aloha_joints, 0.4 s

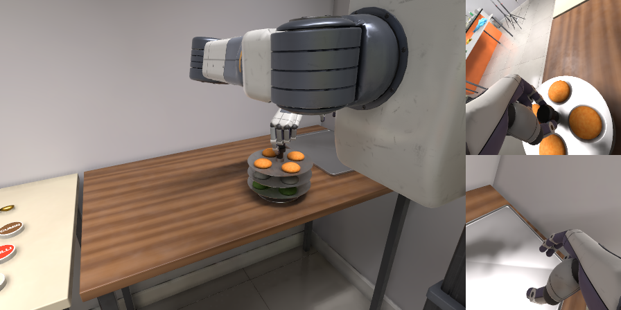R joints 101 39 -123 90 -109 89 -46, 589 -327 155, 0 0 -100, 17 -99 0, 66, tips 15 6 124, 24 87 126, 6 87 125, -10 40 66, -21 39 59. L joints 87 3 -102 84 102 -112 -156, 432 11 152, 0 0 -100, 50 -86 0, 16, tips 18 -25 124, 15 -67 125, 6 -45 62, -10 -43 56, -22 -42 51. Torso joints 737. Base. Camera -208 463 484, 83 -38 -42, -43 -90 -3
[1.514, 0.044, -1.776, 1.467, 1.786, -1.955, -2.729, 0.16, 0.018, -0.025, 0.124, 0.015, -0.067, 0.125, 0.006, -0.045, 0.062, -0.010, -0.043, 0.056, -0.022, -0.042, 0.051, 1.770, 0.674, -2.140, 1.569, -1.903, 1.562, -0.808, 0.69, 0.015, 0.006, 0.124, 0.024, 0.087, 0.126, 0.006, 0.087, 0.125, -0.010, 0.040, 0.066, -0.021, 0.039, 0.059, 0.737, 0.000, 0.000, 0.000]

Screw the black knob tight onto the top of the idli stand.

[1.526, 0.081, -1.787, 1.401, 1.956, -1.863, -2.478, 0.24, 0.018, -0.018, 0.124, 0.014, -0.074, 0.126, 0.006, -0.045, 0.063, -0.010, -0.043, 0.057, -0.022, -0.041, 0.051, 1.767, 0.673, -2.135, 1.566, -1.905, 1.565, -0.811, 0.69, 0.015, 0.006, 0.124, 0.024, 0.087, 0.126, 0.006, 0.088, 0.125, -0.010, 0.040, 0.066, -0.021, 0.039, 0.059, 0.737, 0.000, 0.000, 0.000]
